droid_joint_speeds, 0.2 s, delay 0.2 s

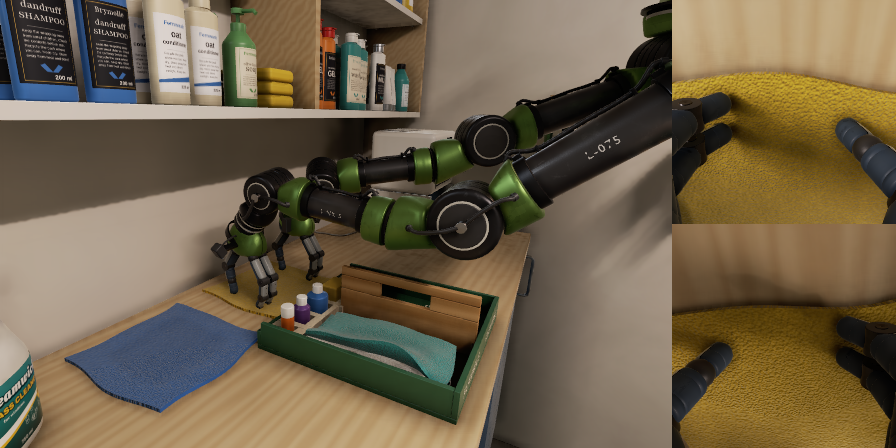R joints -25 61 20 -26 -48 -138, 771 54 20, 0 0 -100, -100 9 0, 72, tips 0 -45 145, 12 44 147, -12 44 147. L joints 1 44 53 7 -58 169, 785 218 21, 0 0 -100, 99 -16 0, 72, tips 0 45 145, 12 -44 147, -12 -44 146. Torso joints 624. Base. Camera 292 811 386, 43 -86 -27, -89 -45 2

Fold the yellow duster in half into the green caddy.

[0.00, 0.08, -0.18, -0.04, 0.09, 0.06, 0.53, 0.000, 0.010, 0.001, 0.000, -0.006, 0.000, 0.000, -0.007, 0.000, 0.00, 0.01, -0.06, 0.00, 0.05, -0.01, 0.52, 0.000, -0.008, 0.000, 0.000, 0.008, 0.000, 0.000, 0.009, -0.003, 0.000, 0.000, 0.000, 0.00]
